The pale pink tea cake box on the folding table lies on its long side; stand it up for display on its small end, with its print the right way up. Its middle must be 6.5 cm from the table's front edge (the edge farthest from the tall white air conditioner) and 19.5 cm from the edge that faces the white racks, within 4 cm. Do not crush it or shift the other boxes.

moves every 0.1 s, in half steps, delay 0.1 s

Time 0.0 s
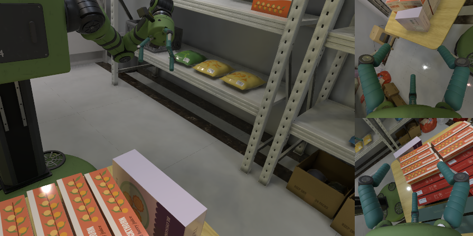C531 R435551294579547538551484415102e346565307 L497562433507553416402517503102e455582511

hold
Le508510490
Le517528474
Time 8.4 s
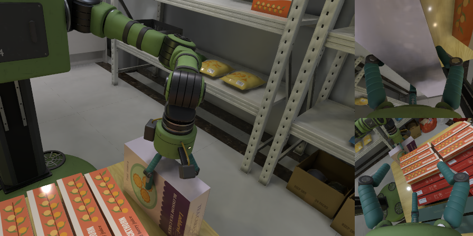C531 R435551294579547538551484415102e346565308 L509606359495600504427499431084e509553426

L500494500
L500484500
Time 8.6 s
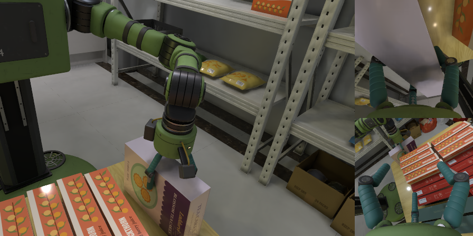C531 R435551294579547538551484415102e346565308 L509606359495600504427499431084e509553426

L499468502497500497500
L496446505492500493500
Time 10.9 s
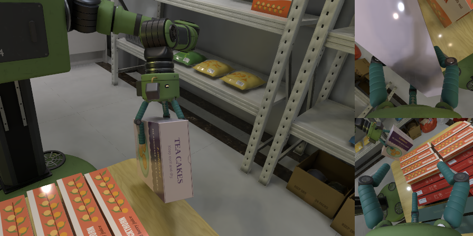C531 R435551294579547538551484415102e346565308 L504585369514589456405500469084e513548463

L485486525472536495500
L485488526472536497500
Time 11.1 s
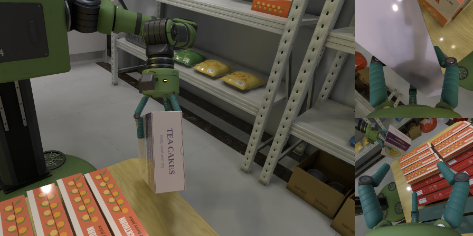C531 R435551294579547538551484415102e346565308 L503584371511584447402500480084e511548470

L483488526471536498500
L479490524471536498500
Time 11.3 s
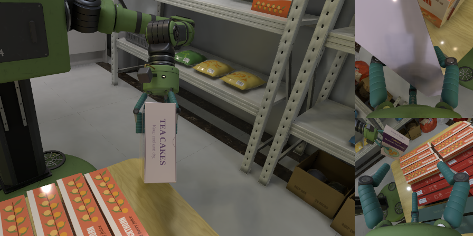C531 R435551294579547538551484415102e346565308 L502583373505579440400500491084e508547478

L476494521470536500500
L474496521472538503500
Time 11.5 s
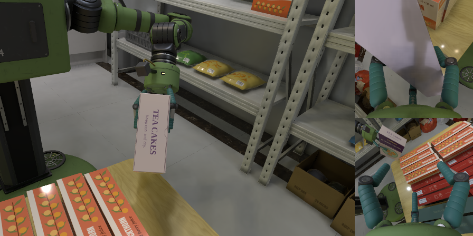C531 R435551294579547538551484415102e346565308 L501583375500576434400500499084e507546482

L473498518471538505500
L471502516471536505500
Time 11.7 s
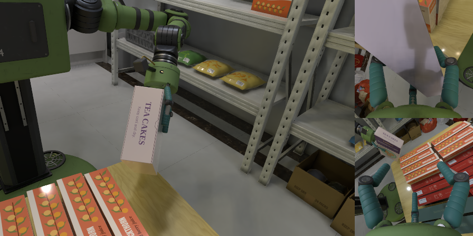C531 R435551294579547538551484415102e346565308 L498583377492570429401500510084e504545487

L469506510471536505500
L470508509472536507500
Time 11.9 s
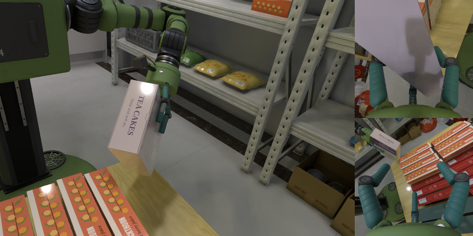C531 R435551294579547538551484415102e346565308 L496583378483563424402499522084e502544491

L466512505471536509500
L466514501473536512500
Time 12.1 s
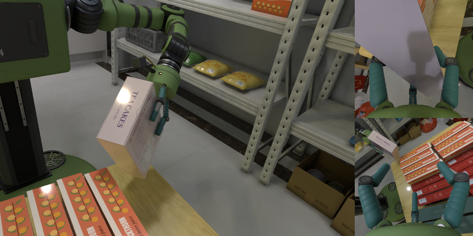C531 R435551294579547538551484415102e346565308 L493584379474557422405500532084e501544493

L463518496473536512500
L460518493474536514500
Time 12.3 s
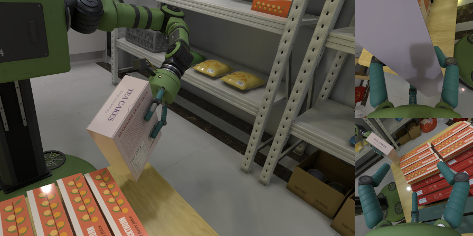C531 R435551294579547538551484415102e346565308 L489586379461547421410500544084e502546492

L460522488474536514500
L459524484475536517500
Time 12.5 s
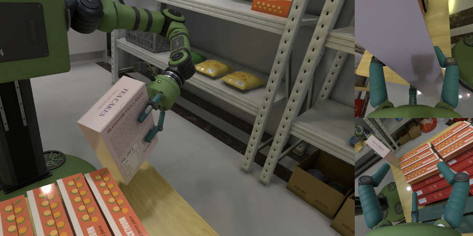C531 R435551294579547538551484415102e346565308 L486588378451540423416500554084e503550489

L460526480475536517500e515560444
L459528477476536519500e512568434
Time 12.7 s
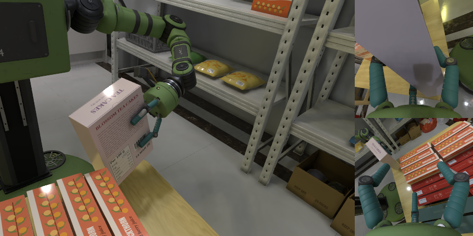C531 R435551294579547538551484415102e346565308 L484589377443534425420500560084e503553487

L455536472475534523500e506576428
L450542466477528524500
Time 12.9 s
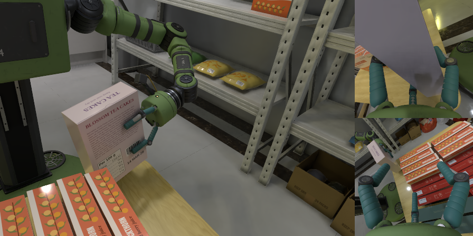C531 R435551294579547538551484415102e346565308 L480592375432523431429501570084e505562479

L449550463482518521500
L451550464488510515500
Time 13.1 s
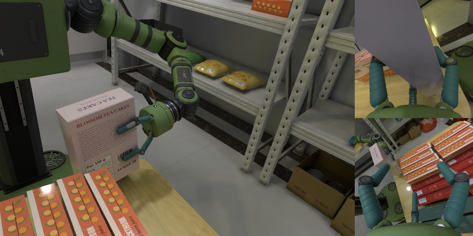C531 R435551294579547538551484415102e346565308 L476595373426515435434501575084e505566475

L463544472493504508500
L476534479
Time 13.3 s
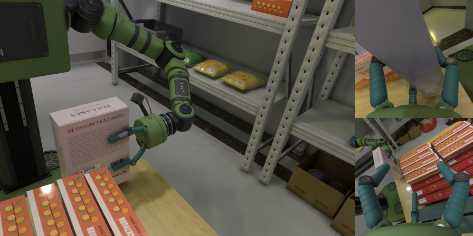C531 R435551294579547538551484415102e346565308 L471601369422508438437500578084e503574469

L489524488
L494516494
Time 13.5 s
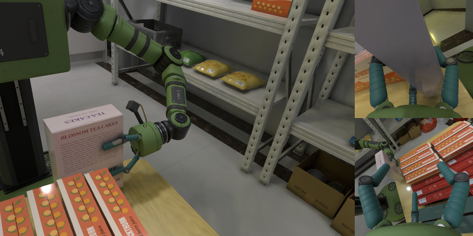C531 R435551294579547538551484415102e346565308 L470603367422507438438501578084e502575468

hold
hold
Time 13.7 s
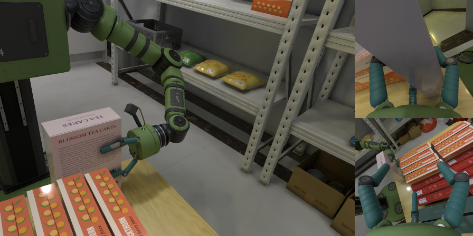C531 R435551294579547538551484415102e346565308 L469604367422506438438501578084e502576467

hold
L497510501501500498518
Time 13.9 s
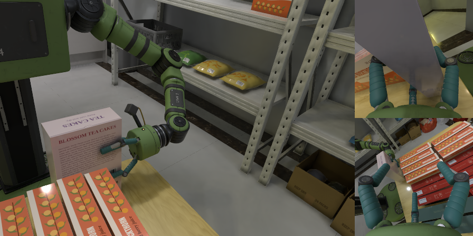C531 R435551294579547538551484415102e346565308 L469604367422506438438500578084e502576466

hold
hold
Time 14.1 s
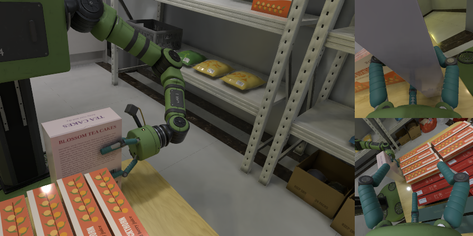C531 R435551294579547538551484415102e346565308 L469605367422506438438500578088e502576466

hold
L507500505
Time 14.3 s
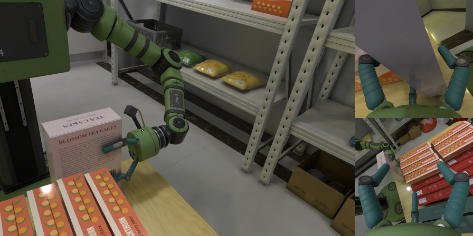C531 R435551294579547538551484415102e346565308 L469606367422507438438501578102e502577466

L519498513
L539494528
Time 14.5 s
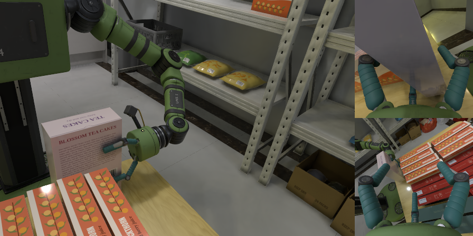C531 R435551294579547538551484415102e346565308 L469606367422507438438501578102e502576467

L564488548
L582478562
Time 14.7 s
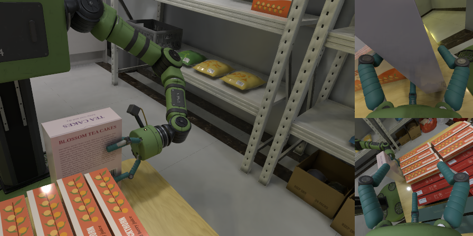C531 R435551294579547538551484415102e346565308 L473605370422507438438501578102e502575469

L592466570
L582458564
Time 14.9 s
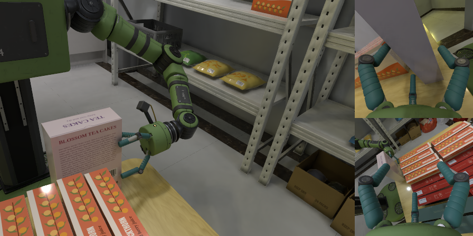C531 R435551294579547538551484415102e346565308 L478604374422507438437501578102e503573471

L561458549
L538468532
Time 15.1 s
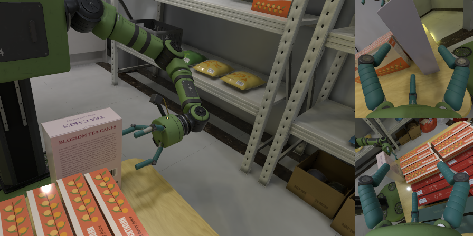C531 R435551294579547538551484415102e346565308 L486600380422507437437501578102e503570474

L518482515
L507492505
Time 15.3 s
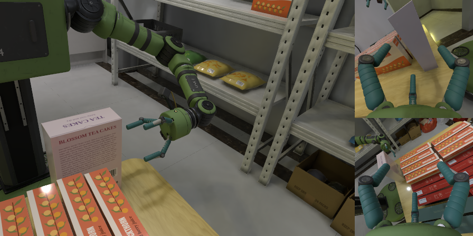C531 R435551294579547538551484415102e346565308 L490597383422507438437501578102e504567476

hold
hold
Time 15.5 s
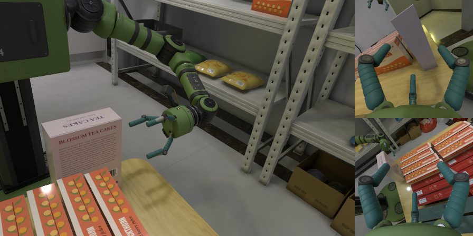C531 R435551294579547538551484415102e346565308 L490596384422507438438501578102e504567476

hold
hold
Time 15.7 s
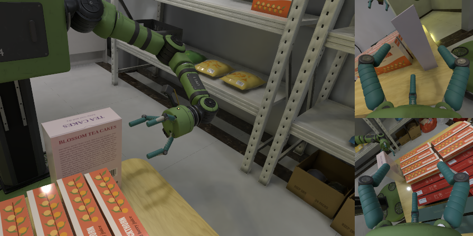C531 R435551294579547538551484415102e346565308 L491596384422507438438501578102e504567476

hold
hold
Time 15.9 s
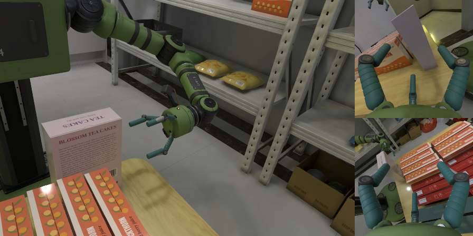C531 R435551294579547538551484415102e346565308 L491596383422507438438501578102e504567476

hold
hold
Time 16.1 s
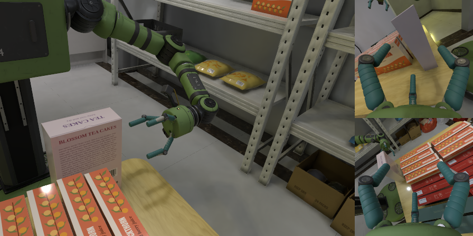C531 R435551294579547538551484415102e346565308 L491596383422507438438501578102e504567476

hold
hold
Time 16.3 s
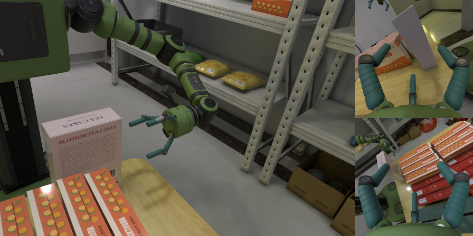C531 R435551294579547538551484415102e346565308 L490596383422507438438501578102e504567476

done
